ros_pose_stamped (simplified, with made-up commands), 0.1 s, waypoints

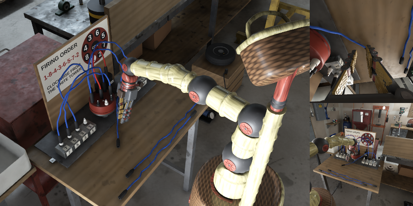R 607 -191 116, 12 27 -96, -90 45 1, 25. Base. Camera 52 937 1440, 23 -67 -70, -95 -32 0
pose: {position: {x: 0.6073, y: -0.1907, z: 0.1164}, orientation: {x: -0.520, y: 0.841, z: 0.084, w: 0.123}}
gripper: {position: 0.0254}
base: {forward: 0.0000, left: 0.0000, turn_left: 0.000}

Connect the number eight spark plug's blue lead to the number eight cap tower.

pose: {position: {x: 0.6086, y: -0.1386, z: 0.0947}, orientation: {x: -0.758, y: 0.649, z: 0.039, w: 0.050}}
base: {forward: -0.0002, left: 0.0002, turn_left: 0.000}
